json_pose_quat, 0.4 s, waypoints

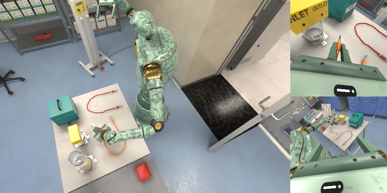R 355 -257 517, 23 86 -45, 92 -34 -18, 110. L 485 439 95, 61 -54 -58, -67 -74 0, 14. Base. Camera 232 876 1162, -10 -53 -84, -99 13 4
{"right": {"position": [0.355, -0.257, 0.517], "rotation": [0.360, -0.725, -0.448, -0.379], "gripper": 0.110}, "left": {"position": [0.485, 0.439, 0.095], "rotation": [0.163, 0.829, -0.318, 0.430], "gripper": 0.014}, "base": [0.000, 0.000, 0.000]}

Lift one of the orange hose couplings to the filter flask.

{"right": {"rotation": [0.359, -0.726, -0.448, -0.379]}, "left": {"position": [0.465, 0.482, 0.113], "rotation": [0.094, 0.867, -0.183, 0.453], "gripper": 0.000}}
